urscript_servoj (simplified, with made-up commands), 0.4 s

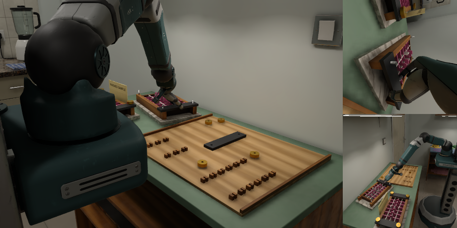R joints -43 64 76 -11 -54, 615 497 887, 63 -7 -77, 12 99 0, 21, tips 15 22 124, 16 72 125, 7 45 63. Torso joints 703. Base. Camera -66 -448 1254, 54 78 -33, 82 -57 -1
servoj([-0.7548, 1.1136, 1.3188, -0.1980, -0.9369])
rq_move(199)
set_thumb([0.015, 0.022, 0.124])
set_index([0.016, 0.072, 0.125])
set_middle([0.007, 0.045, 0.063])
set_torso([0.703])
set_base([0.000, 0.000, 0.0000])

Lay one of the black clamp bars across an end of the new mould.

servoj([-0.7545, 1.1155, 1.3197, -0.1998, -0.9366])
rq_move(184)
set_thumb([0.015, 0.018, 0.124])
set_index([0.016, 0.077, 0.125])
set_middle([0.007, 0.044, 0.064])
set_base([0.000, 0.000, 0.0003])
